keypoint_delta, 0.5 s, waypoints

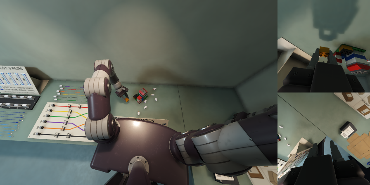R 462 525 94, 1 100 -1, 75 -1 -66, 42. L -120 851 420, 35 88 -32, 66 1 75, 30. Base. Head 12 60. Camera 928, 0 87 50, 100 0 0

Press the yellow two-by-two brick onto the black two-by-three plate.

R501500500499500500499501500 L592504566476499469512500517 B500500500
